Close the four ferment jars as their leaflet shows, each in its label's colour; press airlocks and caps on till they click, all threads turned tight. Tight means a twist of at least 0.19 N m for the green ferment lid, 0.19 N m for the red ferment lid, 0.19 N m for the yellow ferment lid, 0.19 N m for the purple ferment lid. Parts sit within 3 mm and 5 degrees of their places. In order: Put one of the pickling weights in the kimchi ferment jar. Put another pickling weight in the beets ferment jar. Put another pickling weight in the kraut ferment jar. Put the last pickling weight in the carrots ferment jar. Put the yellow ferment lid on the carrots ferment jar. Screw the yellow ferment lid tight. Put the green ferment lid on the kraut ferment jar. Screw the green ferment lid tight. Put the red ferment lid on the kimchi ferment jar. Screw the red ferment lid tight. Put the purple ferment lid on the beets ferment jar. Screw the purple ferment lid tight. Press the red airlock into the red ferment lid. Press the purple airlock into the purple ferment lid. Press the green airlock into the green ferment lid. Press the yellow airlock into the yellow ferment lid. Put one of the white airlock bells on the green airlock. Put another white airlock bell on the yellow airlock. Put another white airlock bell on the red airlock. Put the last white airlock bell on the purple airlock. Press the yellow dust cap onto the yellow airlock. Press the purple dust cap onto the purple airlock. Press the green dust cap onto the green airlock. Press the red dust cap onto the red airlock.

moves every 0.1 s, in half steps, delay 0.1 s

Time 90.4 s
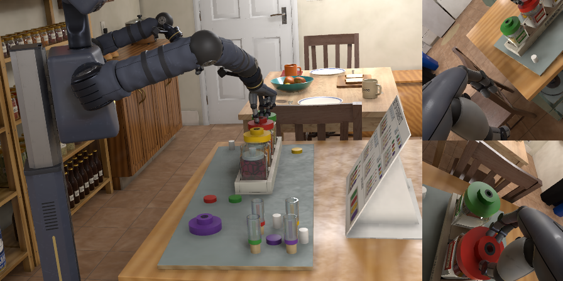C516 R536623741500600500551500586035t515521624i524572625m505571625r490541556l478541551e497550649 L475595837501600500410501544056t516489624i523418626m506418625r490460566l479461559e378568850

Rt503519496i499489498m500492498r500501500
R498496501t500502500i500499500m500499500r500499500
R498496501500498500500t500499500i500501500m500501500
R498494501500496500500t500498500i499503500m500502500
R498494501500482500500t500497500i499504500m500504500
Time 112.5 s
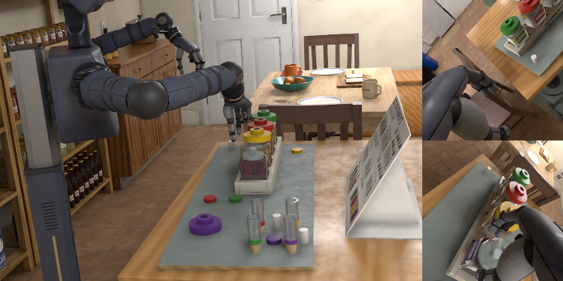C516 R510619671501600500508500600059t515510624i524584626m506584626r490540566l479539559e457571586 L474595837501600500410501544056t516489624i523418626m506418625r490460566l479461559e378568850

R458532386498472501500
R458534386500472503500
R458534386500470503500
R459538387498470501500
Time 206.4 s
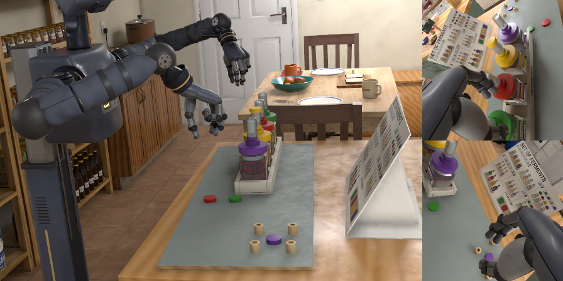C516 R500595613500600500585500553032t515523625i524571626m507571626r490540566l479540559e410571570 L514595776507600499460503591050t515486624i523421626m507421625r490459566l479460559e440569841

B500500562
B500500553
B500500542
R498500497 L500498497 B500500530
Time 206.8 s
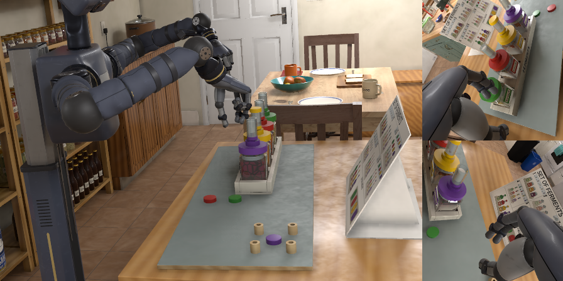C516 R514595633500600500575500566032t515523625i524571626m507571626r490540566l479540559e433571576 L502595796507600500445504584050t515486624i523421626m507421625r490459566l479460559e418569847

B499500517
L502500496
R499500496
hold
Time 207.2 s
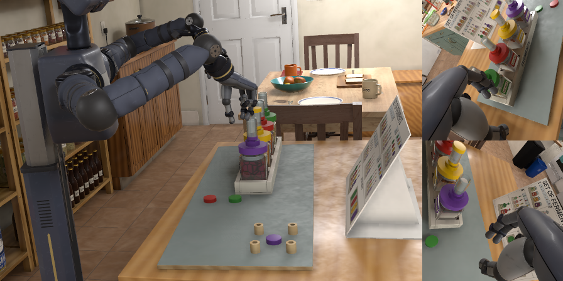C516 R516595636500600500573500568032t515523625i524571626m507571626r490540566l479540559e437571577 L499595799507600501443504582050t515486624i523421626m507421625r490459566l479460559e414568848

hold
hold
hold
hold
hold
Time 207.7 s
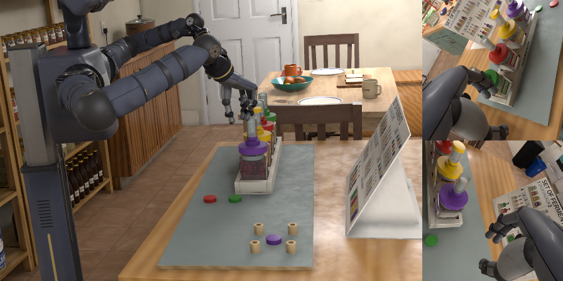C516 R516595636500600500573500568032t515523625i524571626m507571626r490540566l479540559e436571577 L499595799507600501443503582050t515486624i523421626m507421625r490459566l479460559e414568848

R503510490t500494500i500505500m500506500
R507522479500502500500t500491500i500509500m500509500
R512542460500510500500
R517560441500518500500
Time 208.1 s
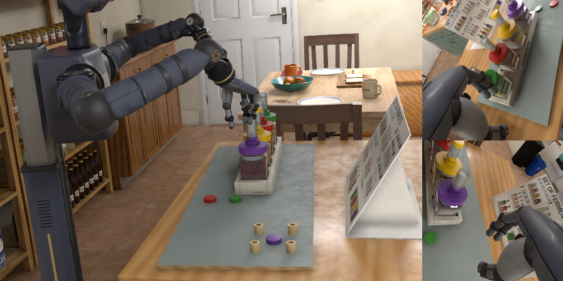C516 R517600632500600500575500566047t515516625i524578626m507578626r490540566l479540559e434572576 L499595799507600501443503582050t515486624i523421626m507421625r490459566l479460559e414568848

R522576424500524500500
R524582417500530500500
R525584416500532500500
R525586416499532498500
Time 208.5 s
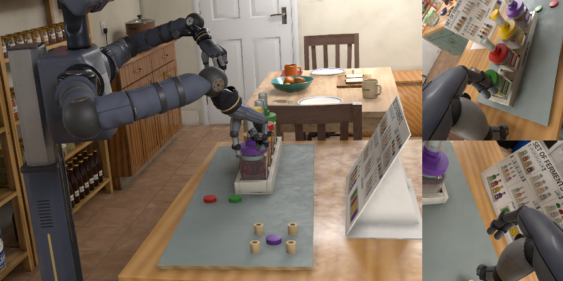C516 R523617614499600500587501549050t515515625i524579626m507579626r490540566l479540559e428574574 L499595798507600501443503582050t515486624i523421626m507421625r490459566l479460559e414568848

R524586417499534498500
R524588417500534500500
R525590422499532498500
R524592427499532498500
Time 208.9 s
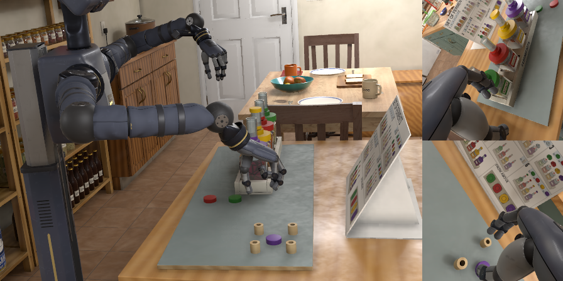C516 R528636597499600500597501526050t515515625i524580626m507579626r490540566l479540559e428577574 L499595798507600501443503582050t515486624i523421626m507421625r490459566l479460559e414568848

R520584441499524498500
R514574456499516498500
R507554477e517506505
R502534493e511504504
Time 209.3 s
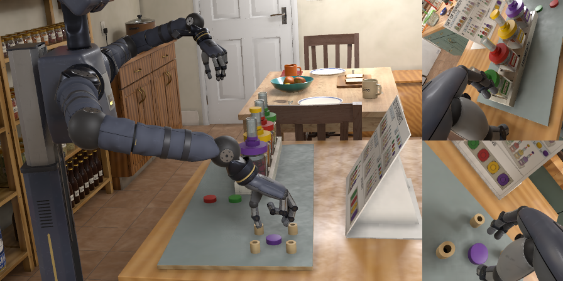C516 R531653587499600500599501513050t515515625i524580626m507579626r490540566l479540559e432580576 L499595798507600501443503582050t515486624i523421626m507421625r490459566l479460559e414568848

R502514499e501502502
R498506501500500500500
hold
hold
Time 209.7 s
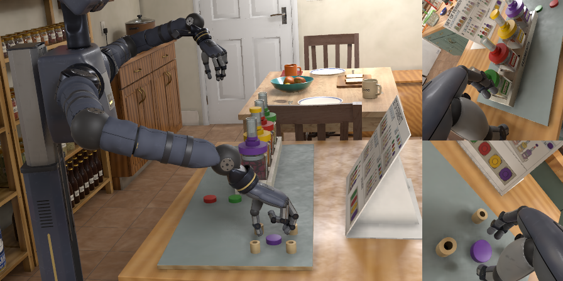C516 R532654587500600500599500513050t515515625i524580626m507579626r490540566l479540559e433581576 L499595798507600501443503582050t515486624i523421626m507421625r490459566l479460559e414568848

R500500500
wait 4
R500518503t500507500i500495500m500494500
R500532503
R498528501i500494500m500494500
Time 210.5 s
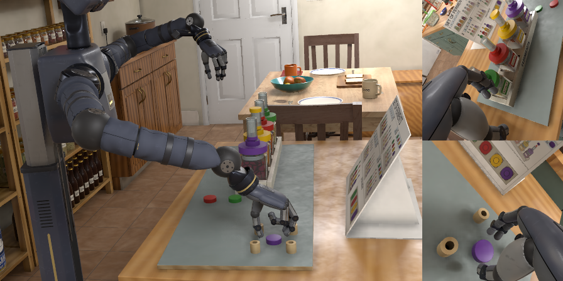C516 R532658587500600500599500513041t515519625i524576626m507575626r490540566l479540559e434582576 L499595799507600501443503582050t515486624i523421626m507421625r490459566l479460559e414568848

R500516500t500505500i500494500m500494500
R500506500t500504500i500494500m500494500
Rt500505500i500494500m500494500
Rt500503499i500498499m500497499
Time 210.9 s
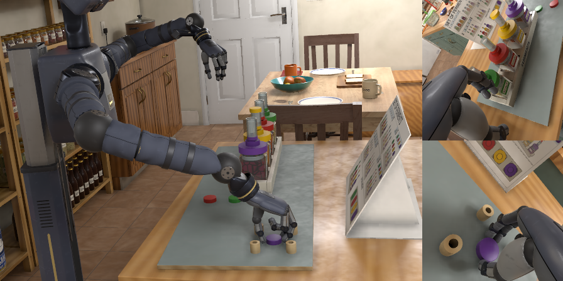C516 R532659587500600500599500513034t515521625i524570626m507570626r490540566l479540559e434582577 L499595799507600501443503582050t515486624i523421626m507421625r490459566l479460559e414568848

Rt501509498i499496499m500496498r500500498l500500499
Rt501515496i499494498m500494497r500500497l500500497
R500500500t502516496i499493498m499493497r500500497
R501488502r500500497l501500498
R501472507t501515497i499493499m500493498r500500497l501501498
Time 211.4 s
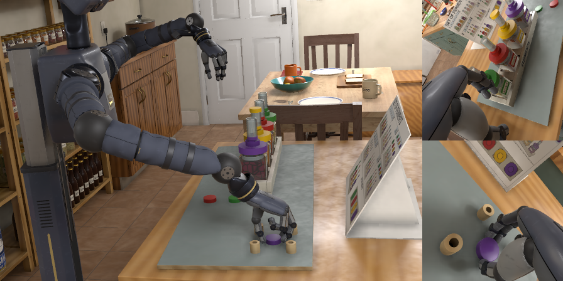C516 R531660587500600500599500513031t515523624i524570625m506570625r490540563l479540556e434582577 L499595798507600501443503582050t515486624i523421626m507421625r490459566l479460559e414568848

R498448527i499492499r500500497l501501498
R498432552500502503500r500500497l500500498
R498424578501500507500i499492498r500500497l500500498
R498426594499500508500
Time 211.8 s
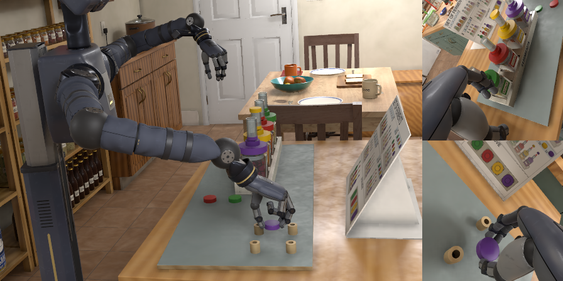C516 R531648595499600500599501513031t515523624i524569626m506570625r490540560l479540554e432579576 L499595798507600501443503582050t515486624i523421626m507421625r490459566l479460559e414568848

R498430601497500510500r500501498l500501498
R498432604500500510500e537488511
R498434604500500510500e546486517
R499436605499500511500r500501499l500501499e556486522
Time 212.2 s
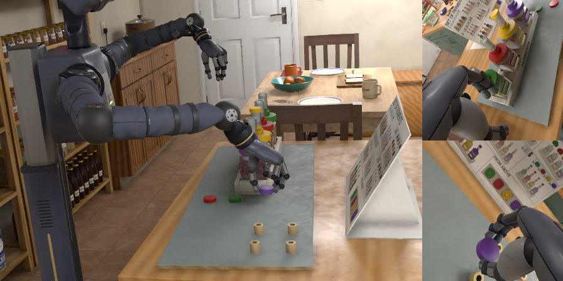C516 R530633617492600499599508512031t515523624i524569625m506570625r490541558l479541552e439577578 L499595798507600501443503582050t515486624i523421626m507421625r490459566l479460559e414568848

R498436607499498511500
R498436607500498510500
R498436607500500510500r499501499
R496438605499500511500
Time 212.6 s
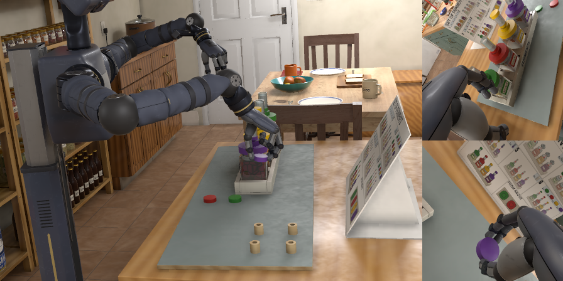C516 R529619640485599498598515513031t515523624i524569625m506569625r490541557l478542551e453574586 L499595798507600501443503582050t515486624i523421626m507421625r490459566l479460559e414569848

R498436607497500510500
R499438605499500508500e568462561
R498440607500500510500e566460567
R496446605499500508500
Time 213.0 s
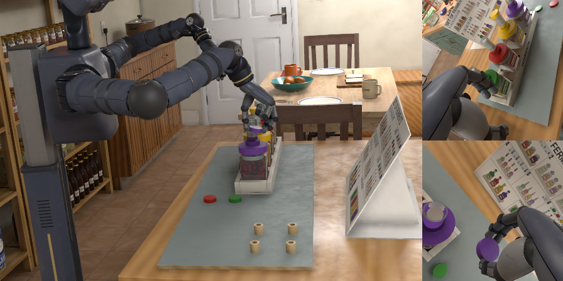C516 R528605663478598497597522512031t515523624i524569625m506569625r490542556l478542551e469567599 L499595798507600501443503582050t515486624i523421626m507421625r490459566l479460559e414569848

R498464594499500506500
R498486575
R499506544
R498518517
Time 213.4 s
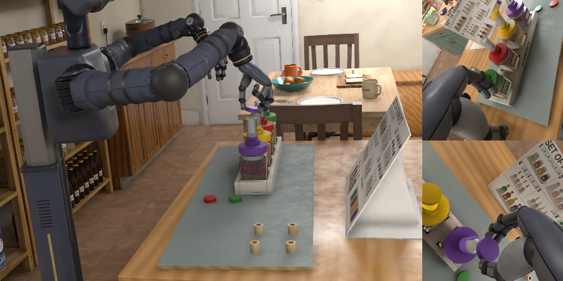C516 R527599681475597496596526512031t515523624i524569625m506569625r490542556l478542551e477564611 L499595799507600501443503582050t515486624i523421626m507421625r490459566l479460559e414569848

R498516504
hold
R500500500
hold
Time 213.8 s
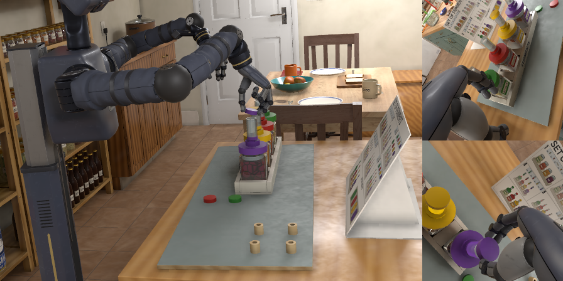C516 R527601682475597497596526512031t515523624i524569625m506569625r490542556l478542551e477565611 L499595798507600501443503582050t515486624i523421626m507421625r490459566l479460559e414569848

Rt501518496i498491498m500492498r500501500
R502508499499498498500t503529491i498486496m499487496
R504516499496498498500t503533488i498483495m499484494
R504518499t504534488i498482495m499483494
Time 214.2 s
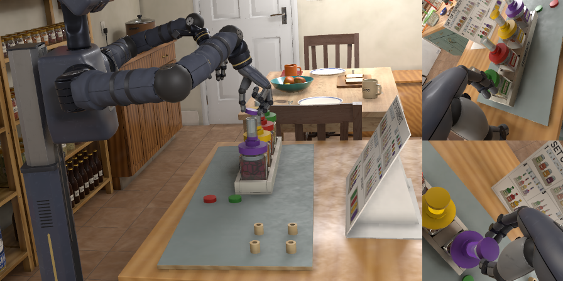C516 R527602682475597496596525513030t515524624i524569625m506569625r490543556l478542551e477565611 L499595798507600501443503582050t515486624i523421626m507421625r490459566l479460559e414569848

R501514502
R494508499500500497500
R490504497501500494500
R489502496502500483500
